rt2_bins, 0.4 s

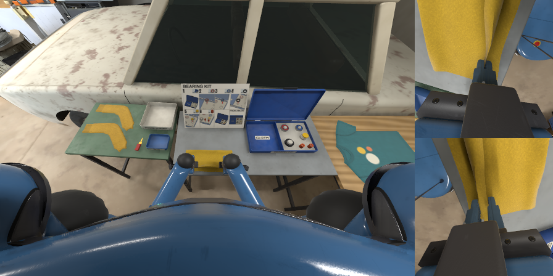R 358 -109 23, 21 -1 -98, 98 -2 21, 18. L 362 94 23, 22 0 -98, -98 2 -22, 2. Base. Head 0 60. Camera 96 0 828, 50 0 -87, 0 -100 0

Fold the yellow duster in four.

0 121 128 129 128 166 128 206 121 128 129 127 168 128 206 128 128 128 128 128
